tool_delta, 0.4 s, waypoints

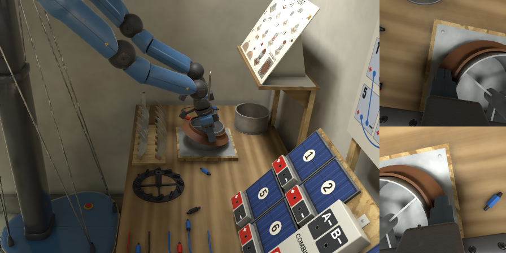R 124 801 1337, 30 95 2, 6 0 -100, 0. L 117 798 1525, 31 95 2, 6 0 -100, 0. Base. Camera 893, 2 49 87, 100 -4 0

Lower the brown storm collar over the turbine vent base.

R497499494500500500500 L492500495500499500505 B500500500
